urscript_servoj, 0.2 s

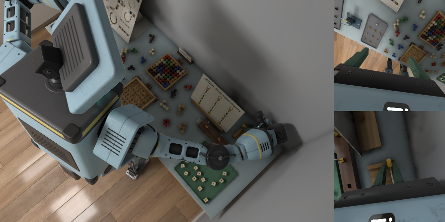R joints 48 61 -25 41 94 -88 -109, 413 -622 45, 14 47 -87, 96 -29 0, 19. L joints 107 47 -79 122 98 -100 75, 381 193 292, 0 0 -100, 0 -100 0, 110. Torso joints 487. Base. Camera -74 -503 1310, 26 20 -94, 53 -85 -3
servoj([0.8340, 1.0576, -0.4331, 0.7069, 1.6321, -1.5383, -1.9010]) # right
rq_move(211) # right
servoj([1.8625, 0.8275, -1.3748, 2.1263, 1.7079, -1.7456, 1.3143]) # left
rq_move(0) # left
set_torso([0.487])
set_base([0.000, 0.000, 0.0000])

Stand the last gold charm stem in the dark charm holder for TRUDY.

servoj([0.8598, 1.0209, -0.4435, 0.6253, 1.6077, -1.5255, -1.9562]) # right
servoj([1.8627, 0.8285, -1.3743, 2.1284, 1.7084, -1.7456, 1.3155]) # left
